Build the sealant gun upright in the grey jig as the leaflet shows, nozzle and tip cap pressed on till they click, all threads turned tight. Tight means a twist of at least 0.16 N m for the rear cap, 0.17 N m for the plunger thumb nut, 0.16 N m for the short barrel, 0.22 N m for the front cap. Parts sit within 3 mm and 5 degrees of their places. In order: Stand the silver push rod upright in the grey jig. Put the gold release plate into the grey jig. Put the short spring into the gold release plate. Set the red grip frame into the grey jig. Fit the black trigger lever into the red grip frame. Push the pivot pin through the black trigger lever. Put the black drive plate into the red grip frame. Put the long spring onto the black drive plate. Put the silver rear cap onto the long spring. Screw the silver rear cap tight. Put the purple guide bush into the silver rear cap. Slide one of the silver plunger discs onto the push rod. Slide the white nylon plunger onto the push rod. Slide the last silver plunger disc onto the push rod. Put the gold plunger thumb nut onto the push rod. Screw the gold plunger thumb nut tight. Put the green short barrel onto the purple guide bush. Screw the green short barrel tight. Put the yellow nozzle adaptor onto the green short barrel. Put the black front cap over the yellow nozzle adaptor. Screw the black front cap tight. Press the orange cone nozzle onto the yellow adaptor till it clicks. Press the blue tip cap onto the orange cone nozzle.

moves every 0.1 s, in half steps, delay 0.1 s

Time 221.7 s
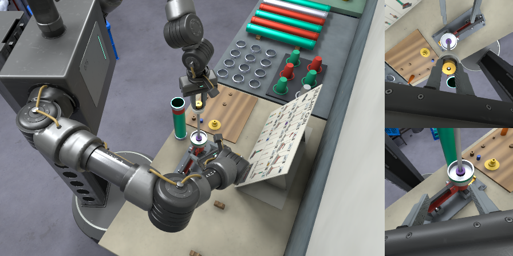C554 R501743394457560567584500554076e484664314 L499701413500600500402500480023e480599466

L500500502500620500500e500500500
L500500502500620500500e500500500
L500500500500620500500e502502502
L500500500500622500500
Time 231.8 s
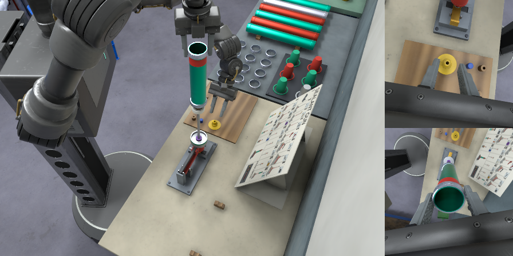C554 R499646413500600500600500505056e456577363 L518762450473582449411500546035e497664520

R500532502
R500530500
R500520500
hold
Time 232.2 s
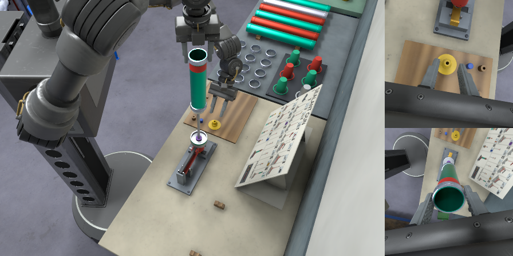C554 R499652413500600500600500505056e459579360 L518762450473582449411500546035e497664520

hold
hold
hold
R500536498
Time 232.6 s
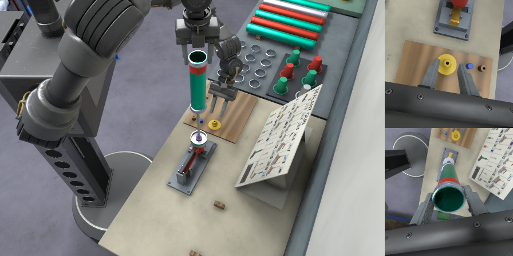C554 R499653413500600500600500505056e460580360 L518762450473582449411500546035e497664520

R500574498
R500606498
R502612498
R500618498
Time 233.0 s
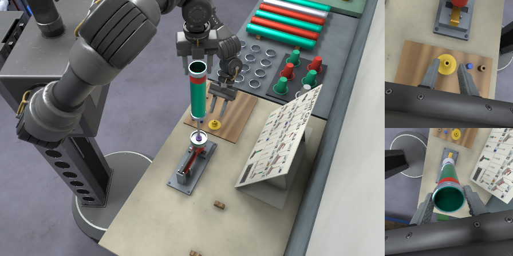C554 R499669413500600500600499505056e470589357 L518762450473582449411500546035e497664520

R498614500e551558500
R498606500e544554506
R500592500
R500568500
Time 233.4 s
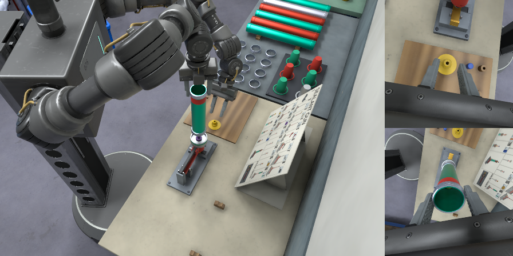C554 R499689413500600500600500505056e478598357 L518762450473582449411500546035e497664520

R500546498
R500522498
hold
hold
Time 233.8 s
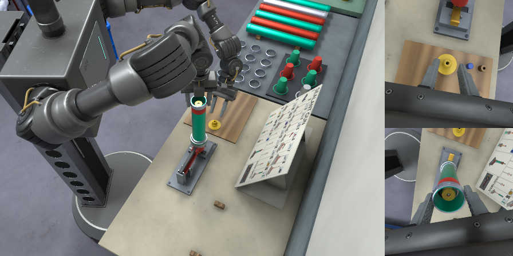C554 R499700413500600500600500505056e482604358 L518762450473582449411500546035e497664520

hold
R500500498
R500500498500526500500
R500500500500572500500
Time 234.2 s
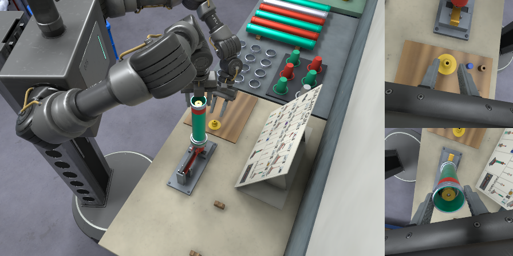C554 R499700413500600500600500505056e482604358 L518762450473582449411500546035e497664520

R500500500500606500500
R500500500500620500500e509516496
R500500498500622500500
R500500498500622500500
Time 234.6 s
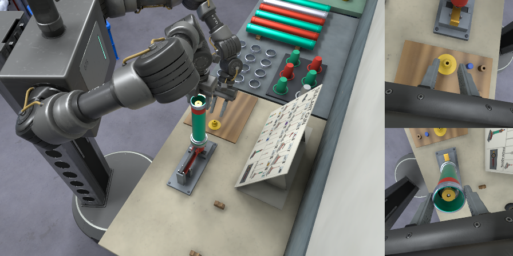C554 R499700413501600500578499437056e484608357 L518762450473582449411500546035e497664520

R500500498500622500500e509516494
R500500500500620500500
R498500500500622500500
R498500500502624500500e502504498
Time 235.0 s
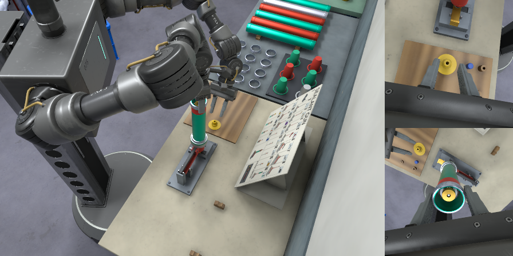C554 R499700413500600499515499401056e486610356 L518762450473582449411500546035e497664520

R500500500502622500500e496494499
R500500500502622500500
R498500500502622500500e502504498
R500500500502622500500e498494498
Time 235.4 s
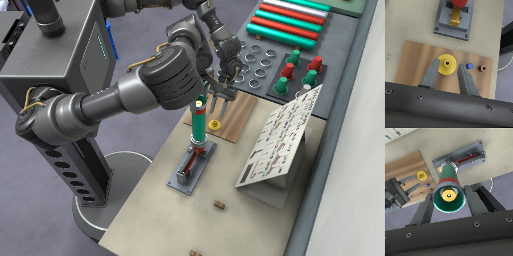C554 R499700413500600499435499424056e486611356 L518762450473582449411500546035e497664520

R500500500502622500500
R500500500500622500500e504508497
R500500500500622500500e498498500
R500500500500622500500
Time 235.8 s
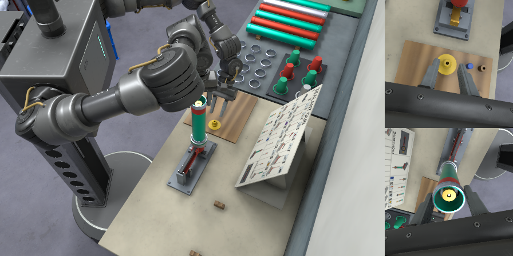C554 R499700413499600500400499499056e487612356 L518762450473582449411500546035e497664520

R498500500500620500500e504506497
R500498500500622500500
R500500498500596500510
R500500500500552500507
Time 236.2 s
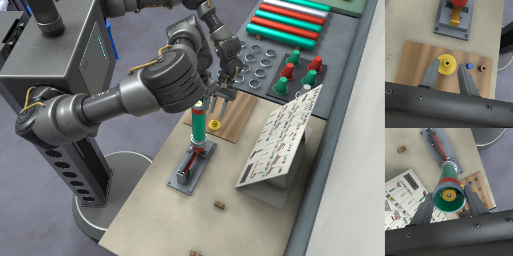C554 R499700413500600500434500575056e487613355 L518762450473582449411500546035e497664520

hold
hold
hold
hold
